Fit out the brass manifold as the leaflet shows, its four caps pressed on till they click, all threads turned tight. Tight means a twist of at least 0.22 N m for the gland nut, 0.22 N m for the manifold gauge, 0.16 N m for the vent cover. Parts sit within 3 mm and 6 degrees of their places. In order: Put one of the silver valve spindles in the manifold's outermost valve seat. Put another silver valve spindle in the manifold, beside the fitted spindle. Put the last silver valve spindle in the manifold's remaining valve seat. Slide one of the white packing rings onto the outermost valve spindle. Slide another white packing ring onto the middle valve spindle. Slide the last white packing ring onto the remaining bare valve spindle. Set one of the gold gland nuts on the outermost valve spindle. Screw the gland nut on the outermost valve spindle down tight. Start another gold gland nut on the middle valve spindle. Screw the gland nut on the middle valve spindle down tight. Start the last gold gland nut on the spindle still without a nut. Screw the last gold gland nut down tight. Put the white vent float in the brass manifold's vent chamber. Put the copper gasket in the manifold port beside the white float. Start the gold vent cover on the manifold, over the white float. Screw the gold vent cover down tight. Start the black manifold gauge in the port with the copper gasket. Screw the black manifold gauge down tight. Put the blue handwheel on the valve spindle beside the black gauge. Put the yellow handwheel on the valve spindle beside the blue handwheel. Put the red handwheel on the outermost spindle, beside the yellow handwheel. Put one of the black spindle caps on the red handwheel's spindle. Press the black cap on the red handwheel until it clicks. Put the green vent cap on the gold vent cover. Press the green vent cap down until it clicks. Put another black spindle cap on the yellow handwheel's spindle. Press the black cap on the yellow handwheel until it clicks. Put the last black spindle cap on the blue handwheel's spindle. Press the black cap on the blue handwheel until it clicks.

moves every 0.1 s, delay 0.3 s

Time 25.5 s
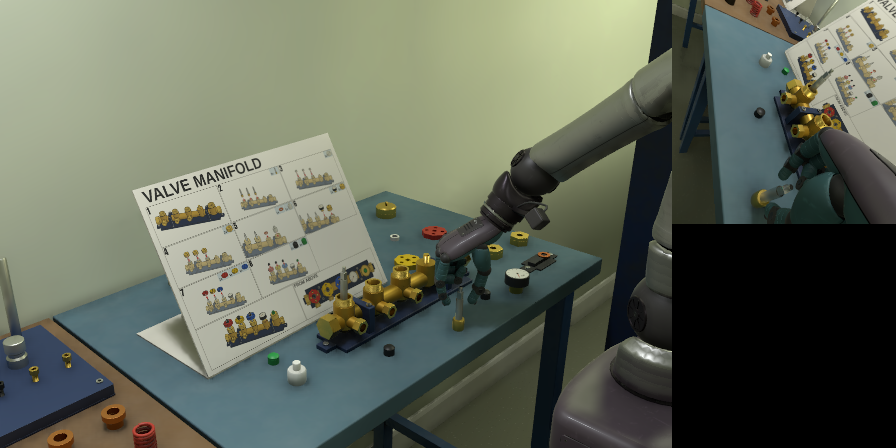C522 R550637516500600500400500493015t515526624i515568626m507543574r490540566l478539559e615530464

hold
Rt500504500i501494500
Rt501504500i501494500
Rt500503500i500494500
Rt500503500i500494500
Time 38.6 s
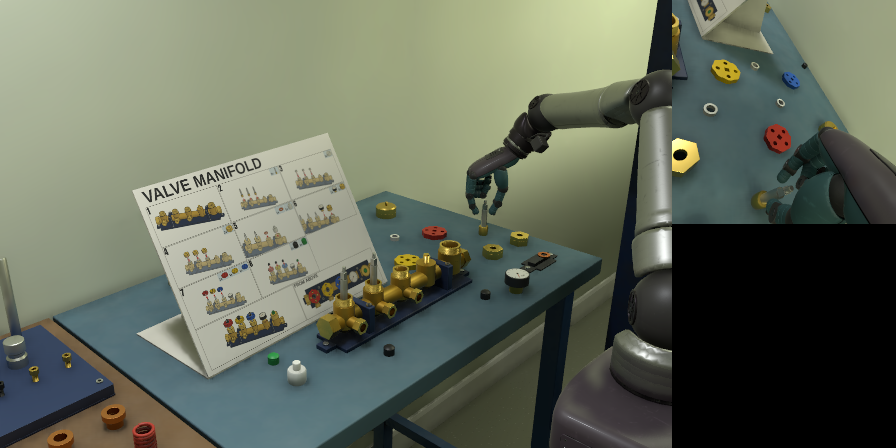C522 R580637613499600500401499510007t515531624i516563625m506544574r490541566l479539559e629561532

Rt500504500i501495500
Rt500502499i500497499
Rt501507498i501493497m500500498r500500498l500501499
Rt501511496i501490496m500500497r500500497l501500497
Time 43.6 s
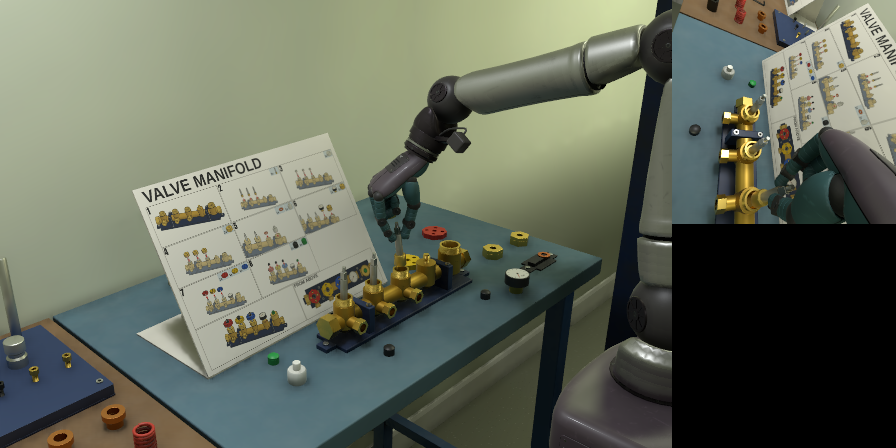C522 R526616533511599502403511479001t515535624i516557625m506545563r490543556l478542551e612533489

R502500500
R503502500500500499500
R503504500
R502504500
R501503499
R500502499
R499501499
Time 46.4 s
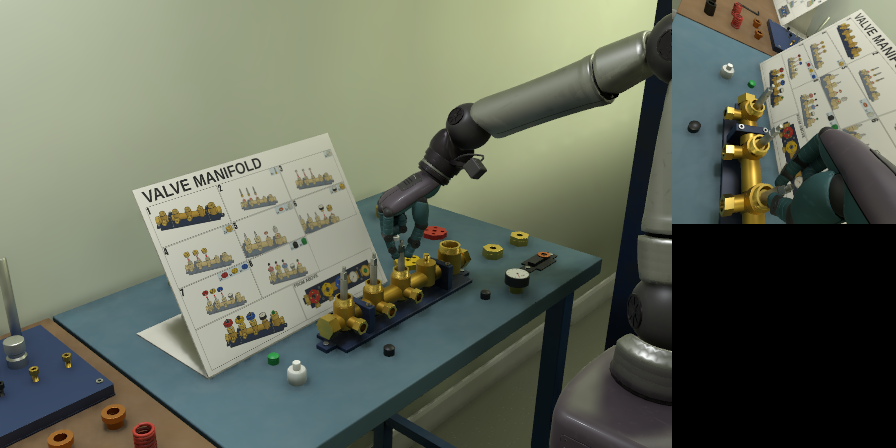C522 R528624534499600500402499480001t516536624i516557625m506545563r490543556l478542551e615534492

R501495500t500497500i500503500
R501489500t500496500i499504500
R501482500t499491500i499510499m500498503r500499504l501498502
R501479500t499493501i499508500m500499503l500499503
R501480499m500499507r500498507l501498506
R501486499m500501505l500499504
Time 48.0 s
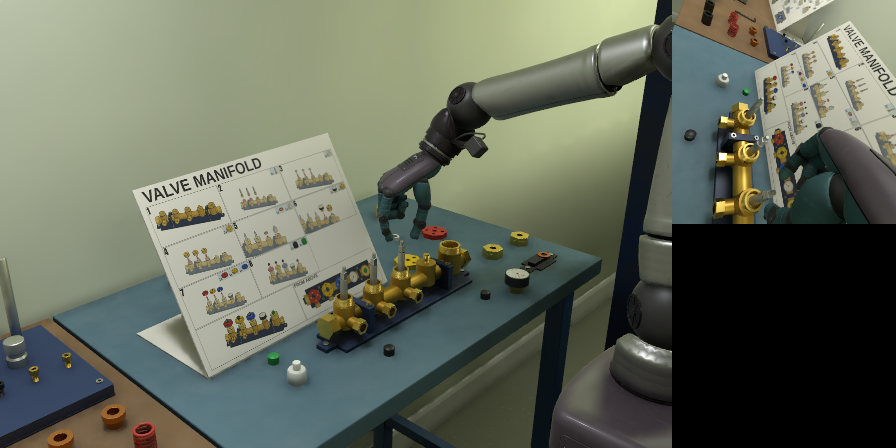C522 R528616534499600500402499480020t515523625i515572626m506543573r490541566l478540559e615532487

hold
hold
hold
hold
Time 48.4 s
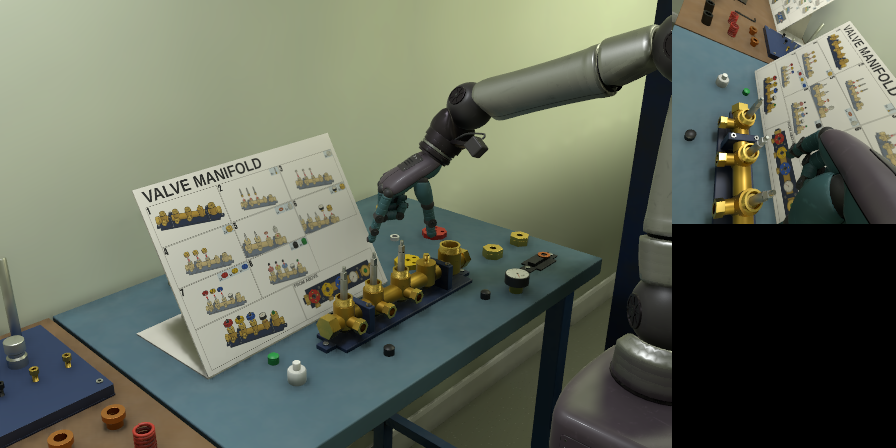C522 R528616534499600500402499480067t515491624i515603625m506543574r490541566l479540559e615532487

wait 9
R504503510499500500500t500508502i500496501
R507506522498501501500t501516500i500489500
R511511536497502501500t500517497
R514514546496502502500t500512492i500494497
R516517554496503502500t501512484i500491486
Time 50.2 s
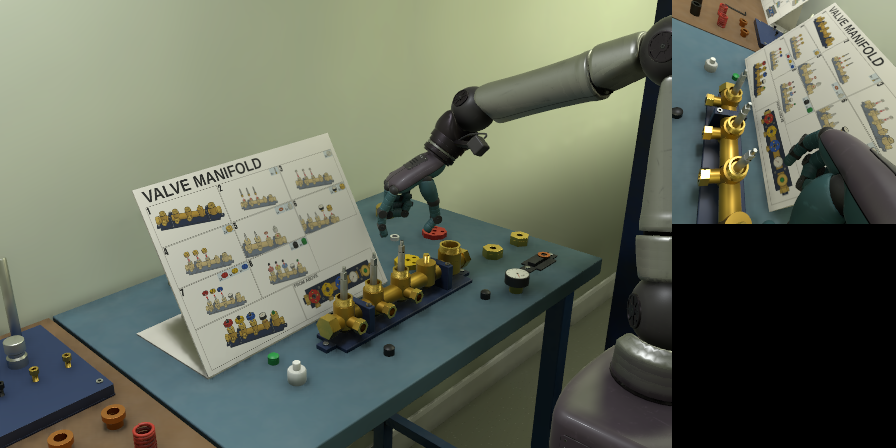C522 R533621552497600495402496483034t517513612i515582617m506543574r490541566l479540559e617539505

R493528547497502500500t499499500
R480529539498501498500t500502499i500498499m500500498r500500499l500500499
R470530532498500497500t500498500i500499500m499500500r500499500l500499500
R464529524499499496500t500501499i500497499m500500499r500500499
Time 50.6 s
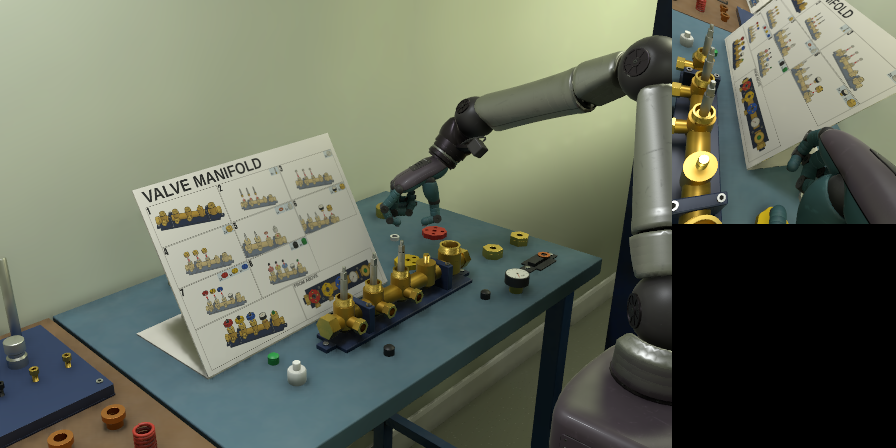C522 R535630572495599488401493486022t517521607i516573608m506543574r490541566l479540559e616550523

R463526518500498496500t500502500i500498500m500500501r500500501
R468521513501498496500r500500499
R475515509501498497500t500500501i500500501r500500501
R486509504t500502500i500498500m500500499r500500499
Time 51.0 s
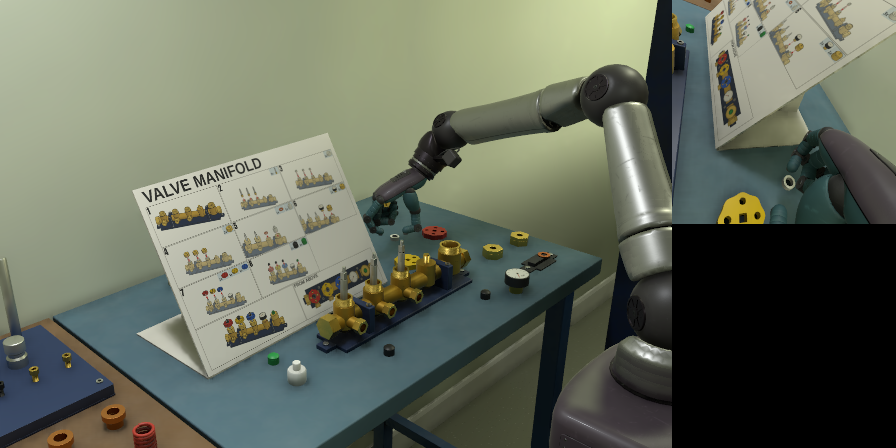C522 R525641583499599486401497486021t516521606i517571607m506543574r490540566l479539559e605563535

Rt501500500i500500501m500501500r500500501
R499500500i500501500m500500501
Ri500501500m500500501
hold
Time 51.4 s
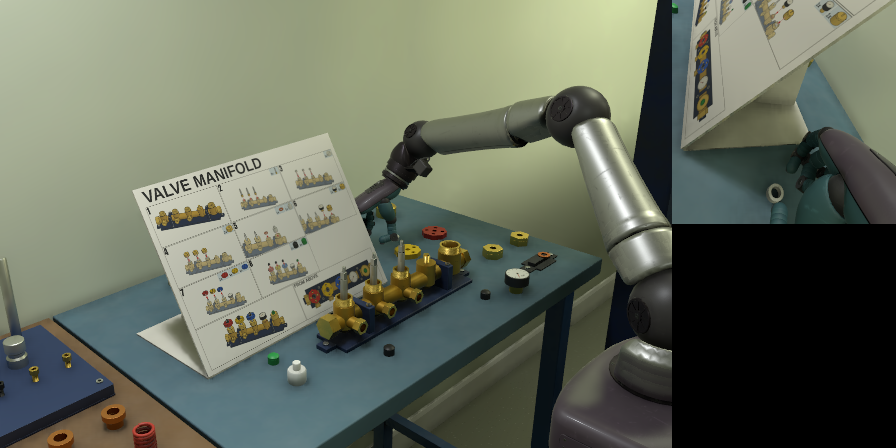C522 R517646586503599486401500484018t516523606i517570607m506544574r490540566l479539559e598569538

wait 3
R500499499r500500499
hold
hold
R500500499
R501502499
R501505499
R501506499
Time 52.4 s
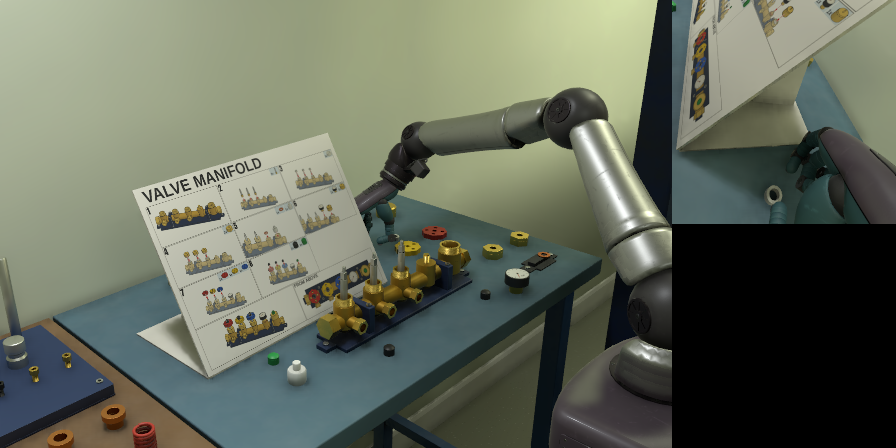C522 R517646586503599486401500484019t517523606i517571608m506544575r490540566l479539559e598569538

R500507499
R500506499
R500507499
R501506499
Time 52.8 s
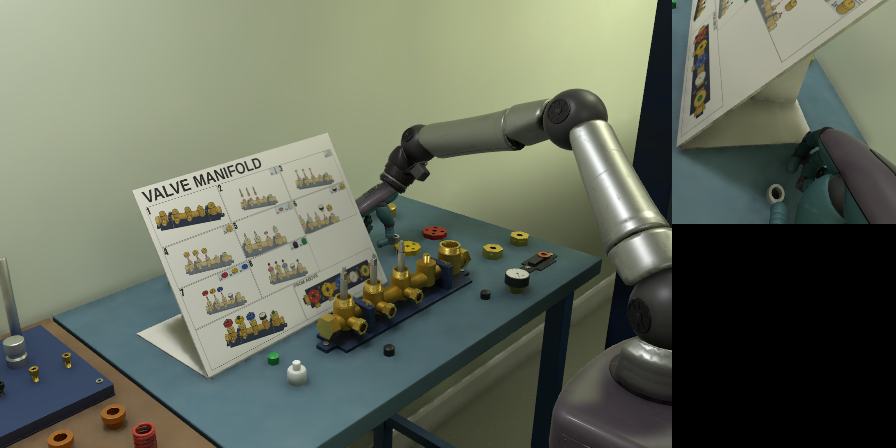C522 R517648586502599486401500484019t517523606i517571608m506544575r490540566l479539559e598569538

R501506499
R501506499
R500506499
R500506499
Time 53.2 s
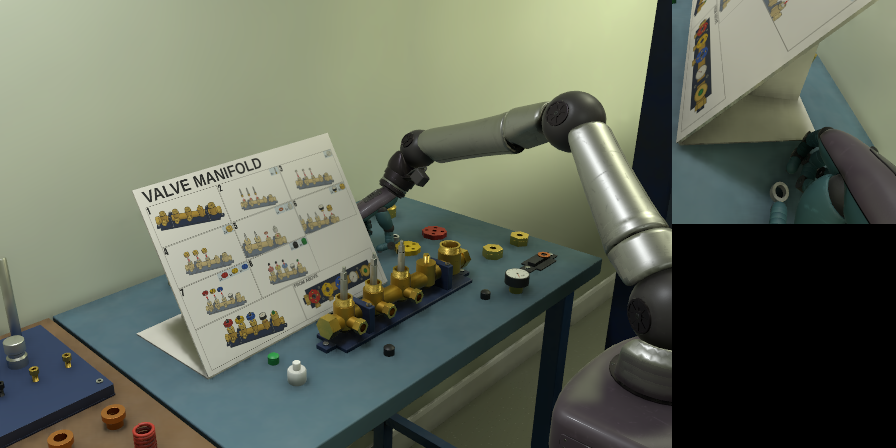C522 R517651586503599486401500484019t517523606i517571608m506544575r490540566l479539559e598570539

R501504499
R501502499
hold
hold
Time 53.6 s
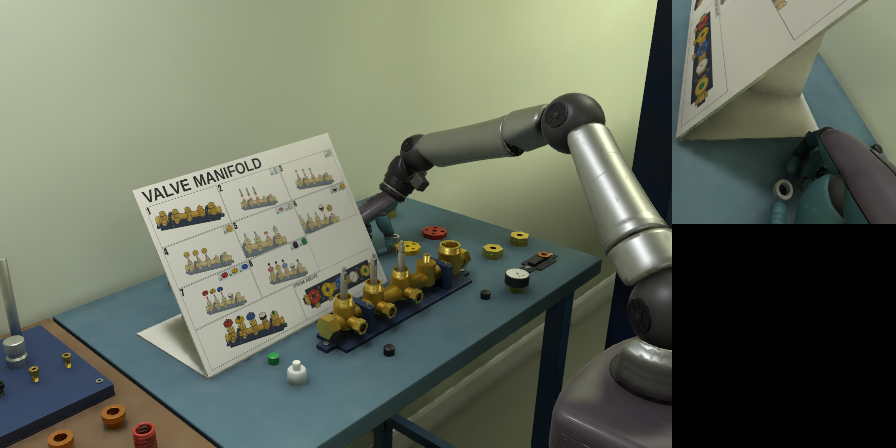C522 R517653586503599486401500484019t517523606i517571608m506544575r490540566l479539559e597571539

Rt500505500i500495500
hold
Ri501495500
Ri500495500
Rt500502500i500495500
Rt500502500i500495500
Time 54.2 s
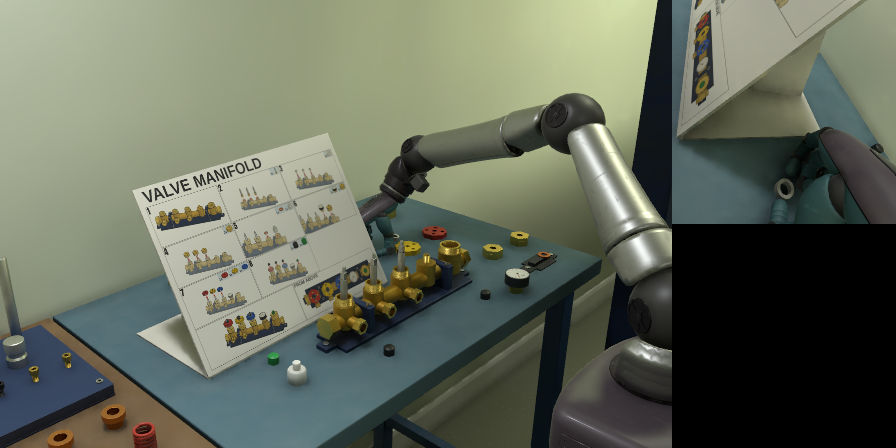C522 R517653586503599486401500484013t517527606i517567608m506544575r490540566l479539559e597571540

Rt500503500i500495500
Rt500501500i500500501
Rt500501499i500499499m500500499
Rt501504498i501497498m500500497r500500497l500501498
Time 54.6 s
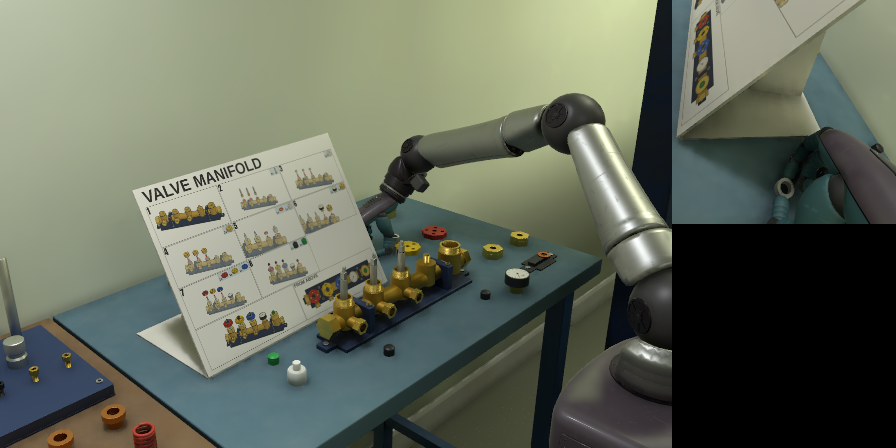C522 R517653586503599486401500484008t517529606i518561608m506544575r490540566l479539559e597571540

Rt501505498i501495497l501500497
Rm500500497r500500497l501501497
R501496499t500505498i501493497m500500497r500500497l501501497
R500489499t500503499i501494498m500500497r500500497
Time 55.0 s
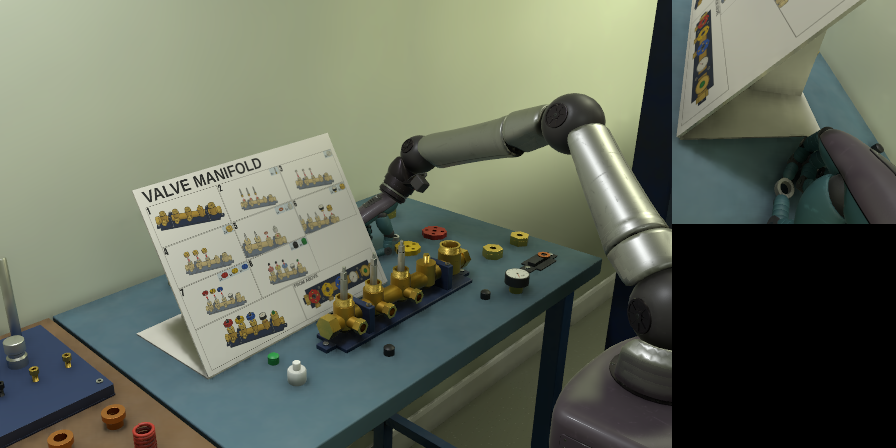C522 R517653586502599486401500484007t518531606i518561607m506544573r490540564l479539558e597571540

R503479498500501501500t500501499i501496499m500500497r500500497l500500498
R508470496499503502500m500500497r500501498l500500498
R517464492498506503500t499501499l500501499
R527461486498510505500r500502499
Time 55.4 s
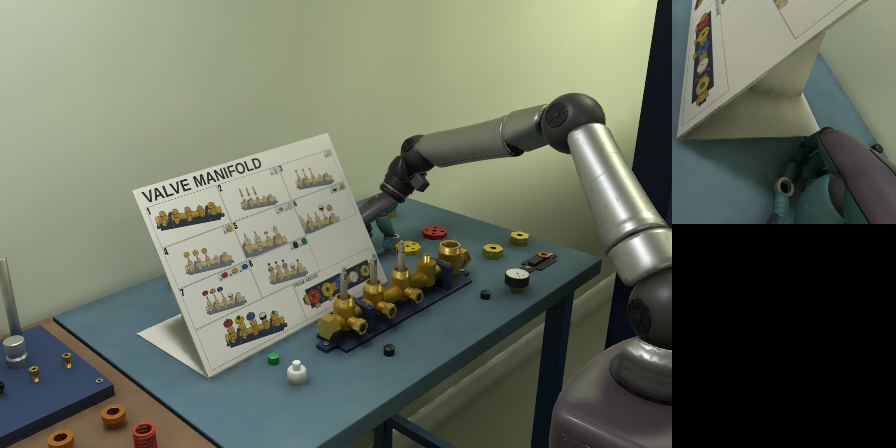C522 R517652586503599486401500484006t518531606i518561608m506544569r490540561l479540555e598570539

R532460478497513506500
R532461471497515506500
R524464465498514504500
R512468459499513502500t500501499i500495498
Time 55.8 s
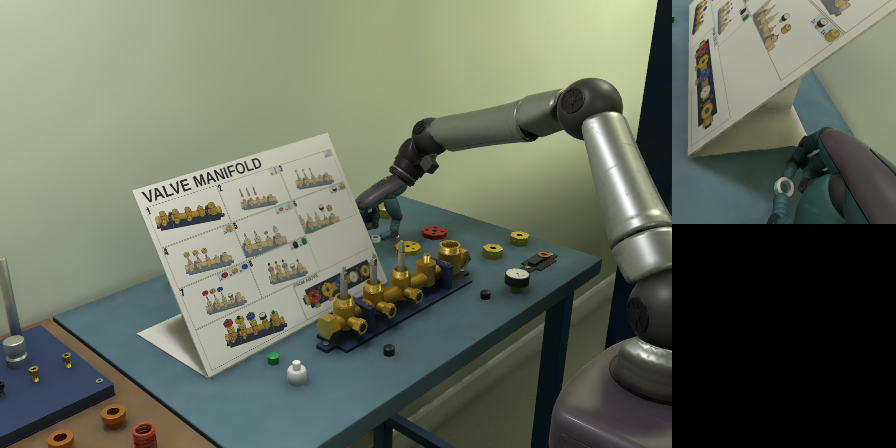C522 R523639583497599484400496492006t517531606i519561608m506544566r490541559l479541553e608559532

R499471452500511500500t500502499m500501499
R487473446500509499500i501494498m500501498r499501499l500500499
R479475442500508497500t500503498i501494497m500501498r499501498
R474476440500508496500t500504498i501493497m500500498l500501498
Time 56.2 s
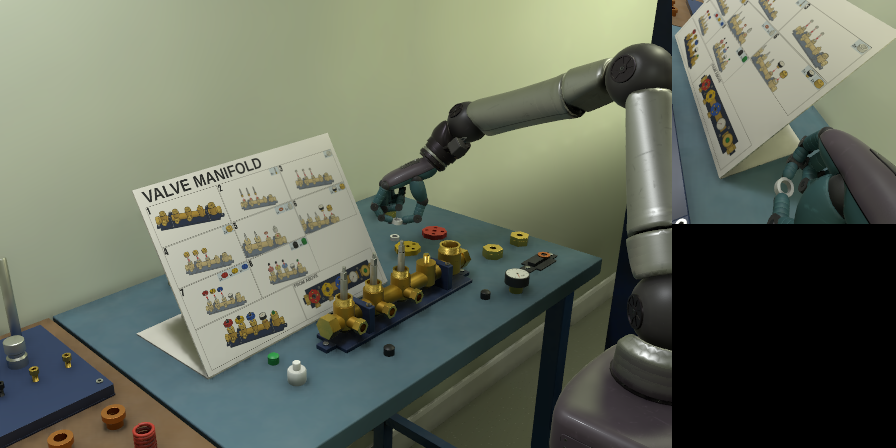C522 R530628573490598484401491508006t517531606i518561608m506544566r490542559l479541553e615547520

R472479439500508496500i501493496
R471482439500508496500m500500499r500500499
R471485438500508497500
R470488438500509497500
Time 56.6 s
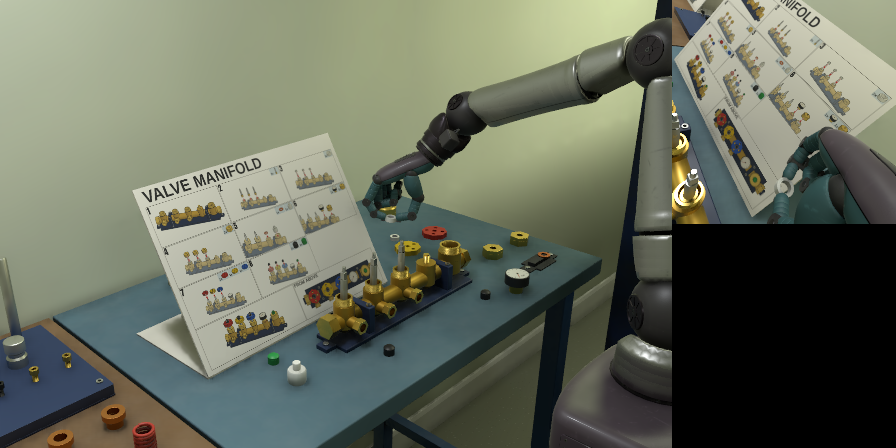C522 R522618551491598485402494520006t517531606i518561608m506545564r490543557l478542552e612535497

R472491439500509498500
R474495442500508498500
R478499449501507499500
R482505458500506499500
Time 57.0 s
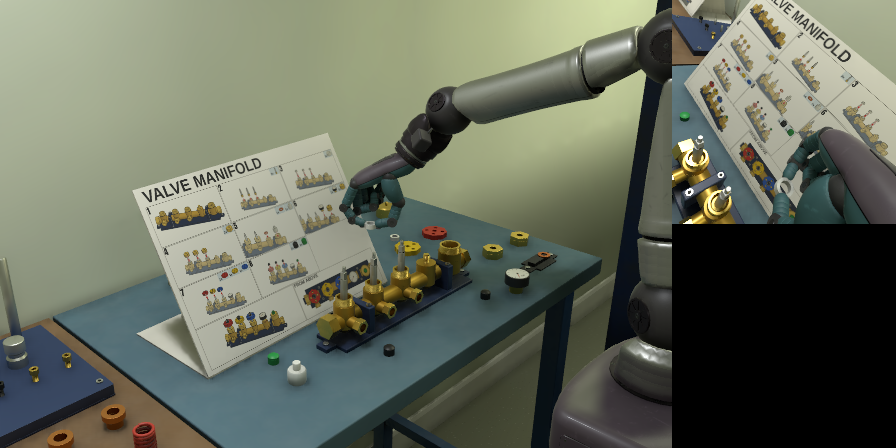C522 R513614532494599486404498528006t517531607i518561608m506545563r490543556l478542551e610532486

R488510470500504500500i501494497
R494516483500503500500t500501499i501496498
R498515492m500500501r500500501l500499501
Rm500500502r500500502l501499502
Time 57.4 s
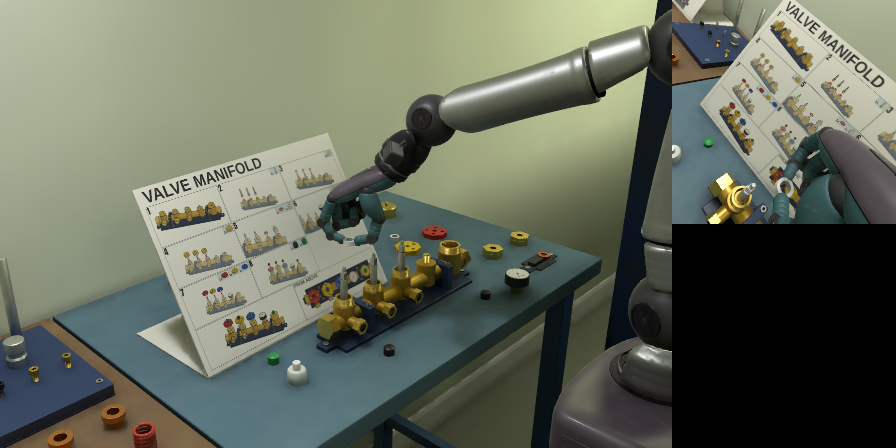C522 R505614514495599487407500537006t517531607i518561608m506545563r490543556l478542551e609531478

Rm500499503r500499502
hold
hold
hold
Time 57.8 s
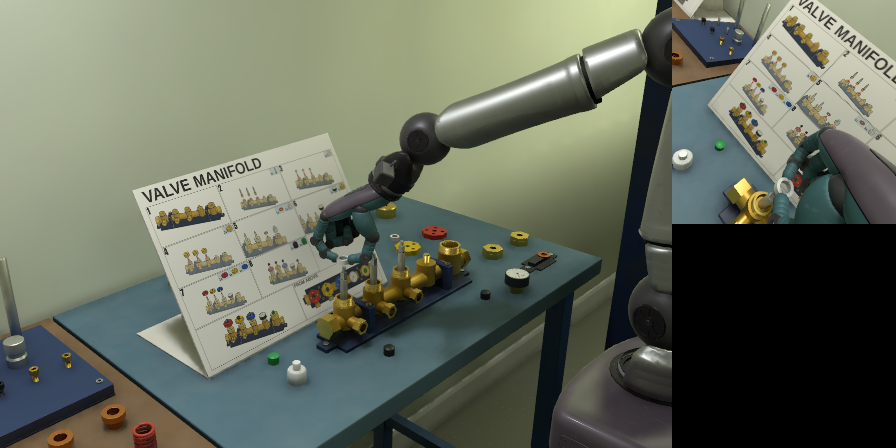C522 R503619509494599487408500539007t518531607i518561608m506545565r490542558l478541553e607531479

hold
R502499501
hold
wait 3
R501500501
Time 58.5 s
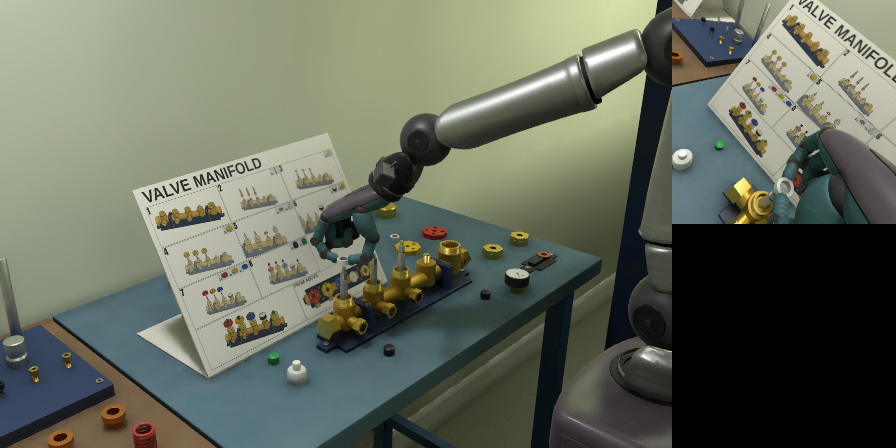C522 R503619509494599487408500539006t518531606i518561608m506544566r490542558l479541553e607531479

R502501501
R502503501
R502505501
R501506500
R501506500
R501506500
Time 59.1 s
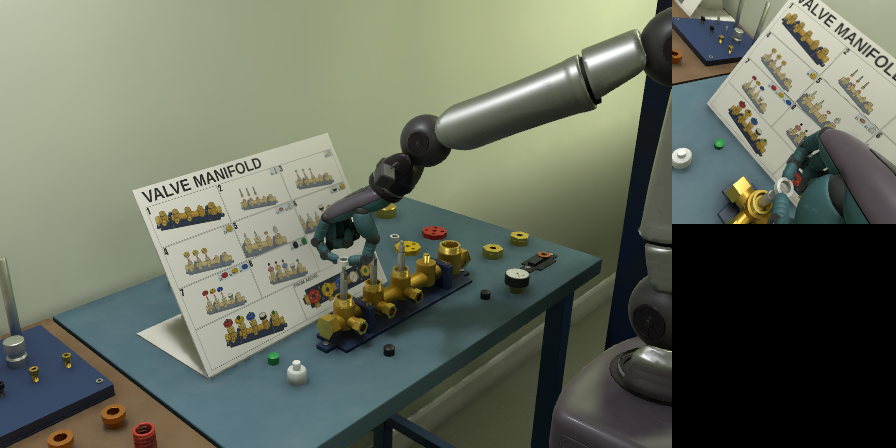C522 R503620510494599487408500539006t518531607i518561608m506544566r490542558l479541553e607531479

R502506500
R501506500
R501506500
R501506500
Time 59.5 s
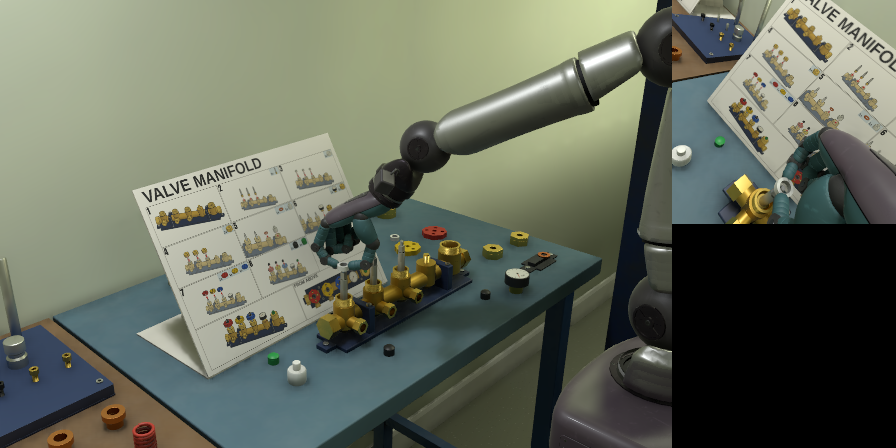C522 R503622510494599487408500539006t518531607i518561608m506544566r490542558l479541553e607531480

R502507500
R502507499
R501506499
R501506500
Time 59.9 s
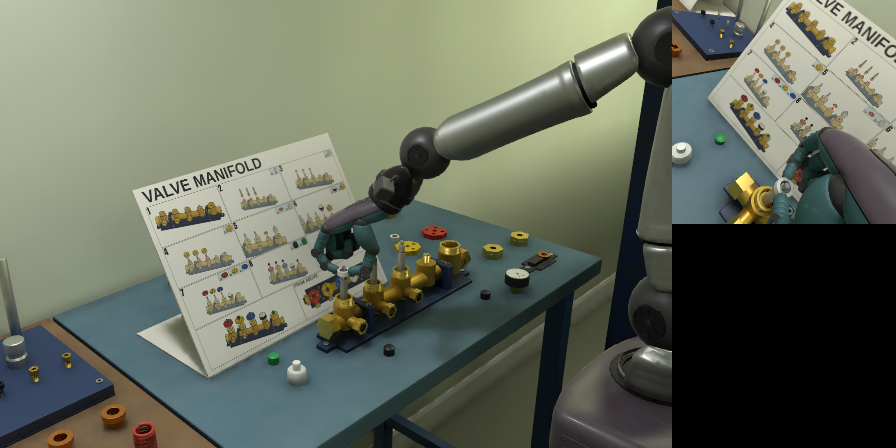C522 R503624510494599487408500539006t518531607i518561608m506544566r490542558l479541553e606532481

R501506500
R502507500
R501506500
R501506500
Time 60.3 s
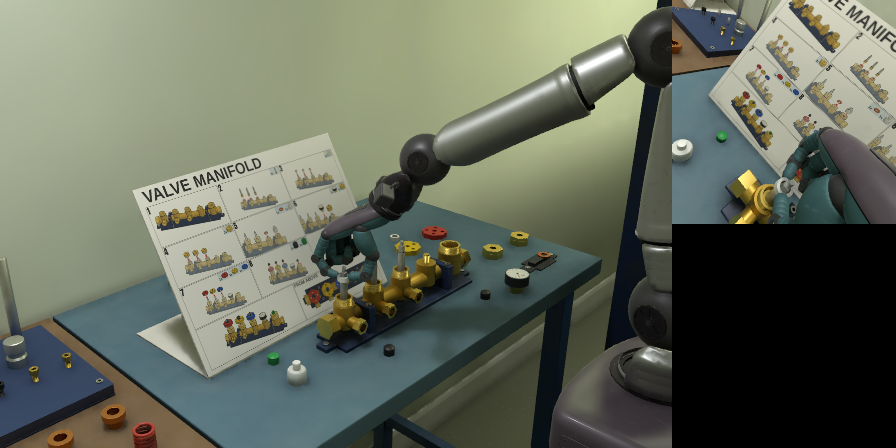C522 R503627510494599487408500539006t518531607i518561608m506544566r490542558l479541553e605532483

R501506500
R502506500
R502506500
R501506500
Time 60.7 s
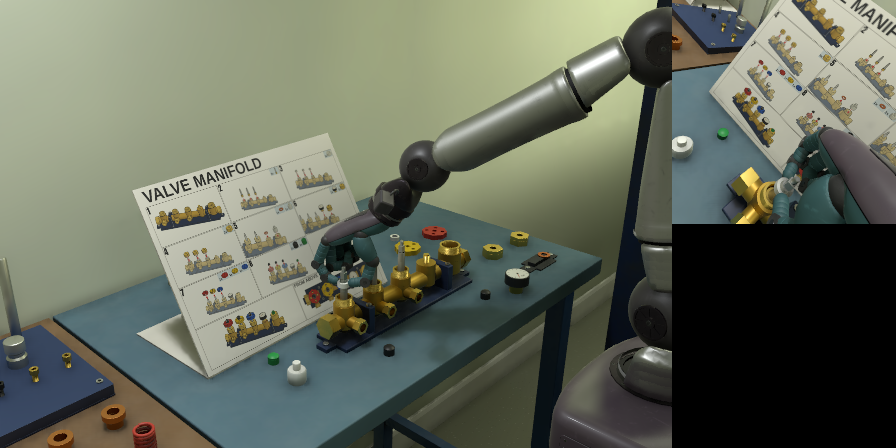C522 R503629510494599487408500539006t518531607i518561608m506544566r490542558l479541553e604532484

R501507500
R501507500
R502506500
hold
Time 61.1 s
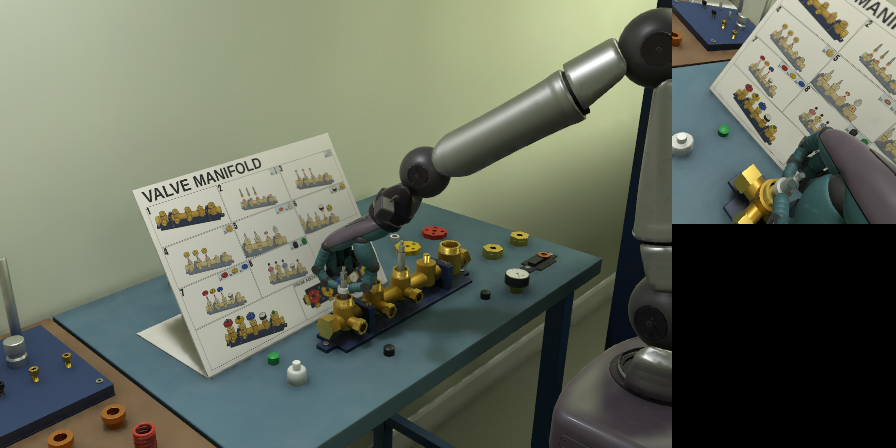C522 R503632510494599487408500539006t518531607i518561608m506544566r490542558l479541553e603533485

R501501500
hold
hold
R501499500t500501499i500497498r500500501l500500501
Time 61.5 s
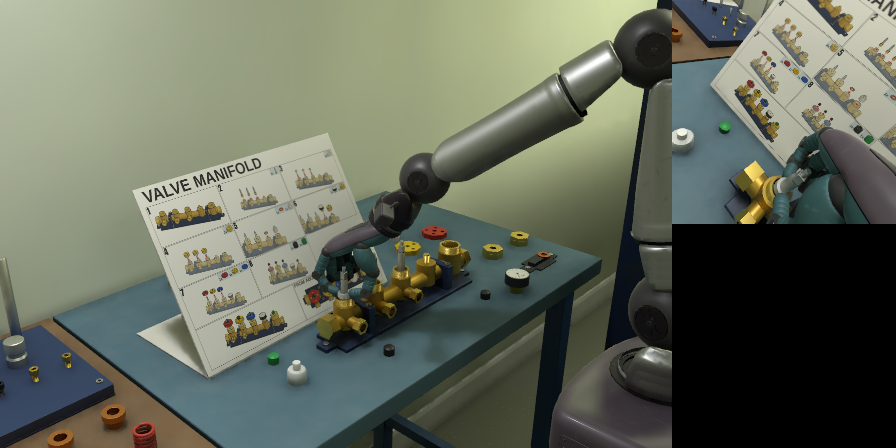C522 R503634510494599487408500539006t518531606i518561608m506544566r490542558l479541553e602533486

R502498500t500500499i500499500r500500501l500500501
R502496500t500499500i500501500r500500499l500500499
R501494500t500497500i500503500r500500499l500500499
R501487500t500494502i500505500
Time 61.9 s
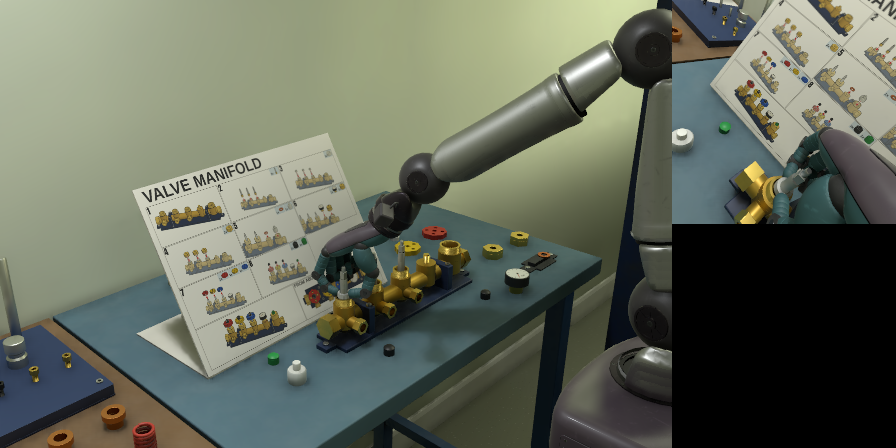C522 R503634510494599487408500539006t518531606i518561608m506544566r490542559l478541554e602533486

R501479500t499492501i499509499m500500504r500499503l501499502
R502469500t499495500i499507500m500500506r500499505l501499504
R502464500i499503500m500500506r500500504
R503465503r500501503l500500503
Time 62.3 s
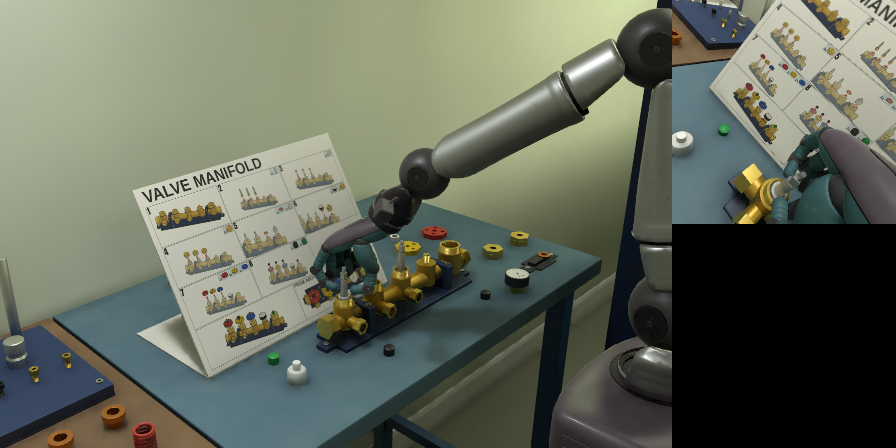C522 R503631510494599487408500539013t518526607i518566608m506544566r490542558l478541553e603533485

R504471506m500500502r500500502
R509478517r500500502l500500502
R514483527t500501500
R521488540500501500500r500499501
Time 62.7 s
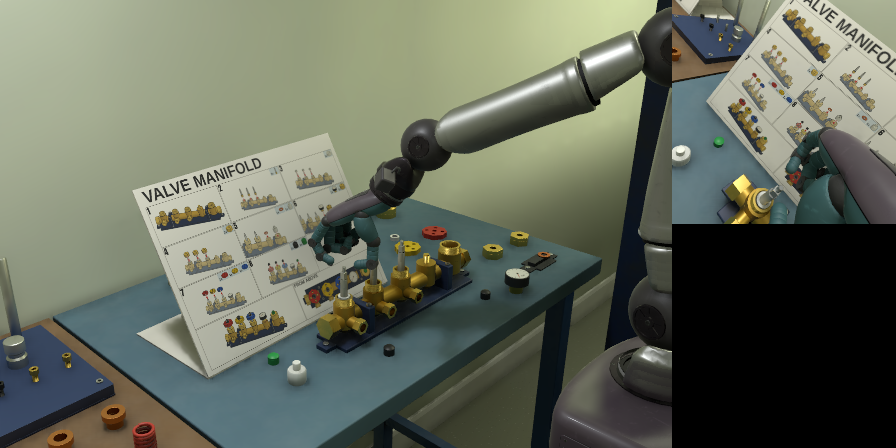C522 R503618511494599487408500539019t517522607i517571608m506544573r490541564l479540558e608531479

R525493549r500499501l500499501
R528498556499502500500
R530502559499502501500
R531506559
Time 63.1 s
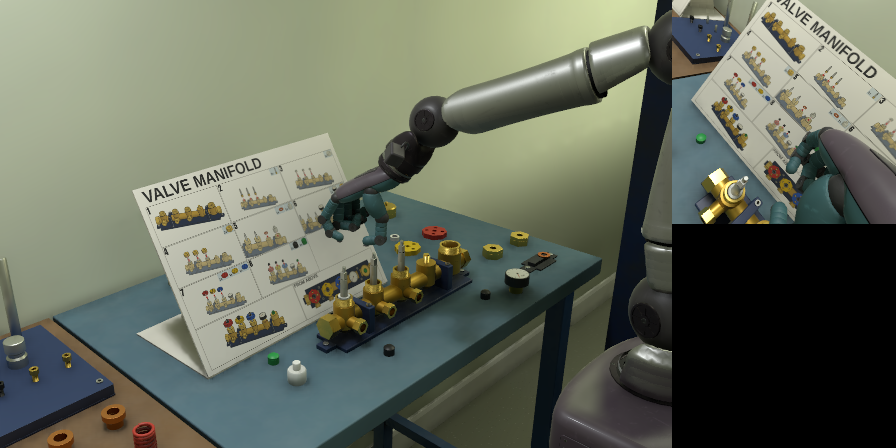C522 R509614523494599487408500540019t517523607i517571608m506544574r490540566l478539559e610531479

R532510559501502502500
R532514558501502502500e507508531
R532517557501503502500
R529521557501503502500
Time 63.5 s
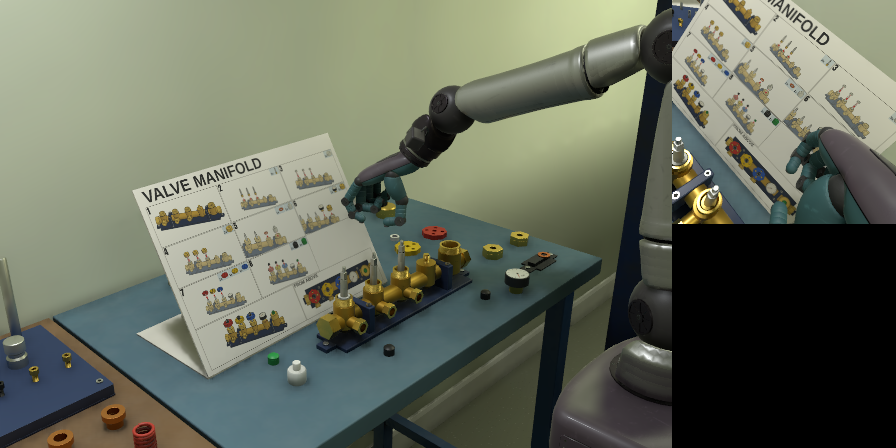C522 R519616543493599487409499542019t517523607i517571608m506544574r490540566l478539560e610532486

R525523557501502502500
R519526558
R513528558
R507530558500500499500
